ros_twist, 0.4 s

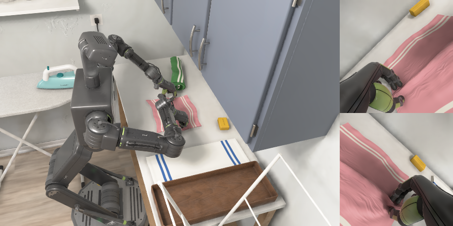R 437 87 17, 0 -1 -100, 98 20 0, 13, tips 14 31 124, 24 57 125, 7 60 125, -10 40 66, -21 39 60. L 408 320 17, 0 -1 -100, -100 0 0, 18, tips 14 -29 125, 24 -62 126, 7 -62 125, -10 -40 66, -21 -39 60. Base. Camera 188 -1082 1228, 12 72 -68, 99 -13 4

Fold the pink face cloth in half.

right_twist: {linear: {x: -0.011, y: -0.001, z: 0.000}, angular: {x: 0.00, y: 0.00, z: 0.00}}
right_gripper: {position: 0.000}
right_thumb: {thumb_x: 0.001, thumb_y: 0.015, thumb_z: 0.000}
right_index: {index_x: 0.001, index_y: -0.016, index_z: 0.002}
right_middle: {middle_x: 0.000, middle_y: -0.016, middle_z: 0.000}
right_ring: {ring_x: 0.000, ring_y: 0.000, ring_z: 0.000}
right_little: {little_x: 0.000, little_y: 0.000, little_z: 0.000}
left_twist: {linear: {x: -0.012, y: -0.001, z: 0.000}, angular: {x: 0.00, y: 0.00, z: 0.00}}
left_gripper: {position: 0.001}
left_thumb: {thumb_x: 0.000, thumb_y: -0.013, thumb_z: -0.002}
left_index: {index_x: 0.000, index_y: 0.018, index_z: -0.002}
left_middle: {middle_x: 0.000, middle_y: 0.016, middle_z: 0.000}
left_ring: {ring_x: 0.000, ring_y: 0.000, ring_z: 0.000}
left_little: {little_x: 0.000, little_y: 0.000, little_z: 0.000}
cmd_vel: {linear: {x: 0.000, y: 0.000}, angular: {z: 0.000}}
